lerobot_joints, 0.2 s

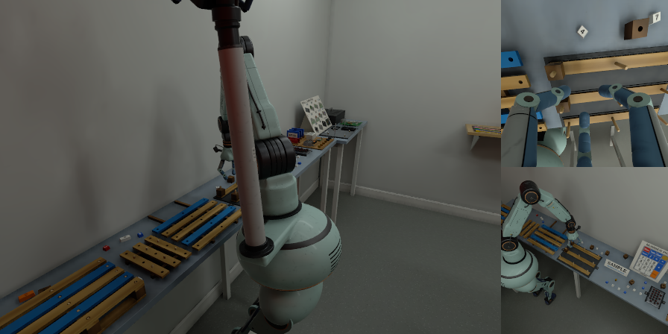R joints 38 27 119 2 27 86, 323 -281 901, 0 -7 -100, -58 -82 6, 50, tips 0 -33 146, 29 16 146, -29 16 147. Torso joints 291. Base. Camera -400 737 1433, 49 -79 -37, -86 -52 -2
{"j1.pos": 37.7, "j2.pos": 26.7, "j3.pos": 118.6, "j4.pos": 1.6, "j5.pos": 26.8, "j6.pos": 86.3, "grip.pos": 35, "thumb_x.pos": 0.0, "thumb_y.pos": -32.5, "thumb_z.pos": 146.3, "index_x.pos": 28.8, "index_y.pos": 16.3, "index_z.pos": 146.5, "middle_x.pos": -28.8, "middle_y.pos": 16.4, "middle_z.pos": 146.8, "t1.pos": 291.1, "forward.pos": 0.0, "left.pos": 0.0, "turn_left.pos": 0.0}

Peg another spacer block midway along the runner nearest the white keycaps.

{"j1.pos": 38.7, "j2.pos": 28.8, "j3.pos": 113.6, "j4.pos": 3.0, "j5.pos": 30.0, "j6.pos": 92.7, "grip.pos": 35, "thumb_x.pos": 0.0, "thumb_y.pos": -32.6, "thumb_z.pos": 146.3, "index_x.pos": 28.9, "index_y.pos": 16.2, "index_z.pos": 146.4, "middle_x.pos": -28.9, "middle_y.pos": 16.7, "middle_z.pos": 146.7, "t1.pos": 291.1, "forward.pos": -0.2, "left.pos": -0.1, "turn_left.pos": 0.0}
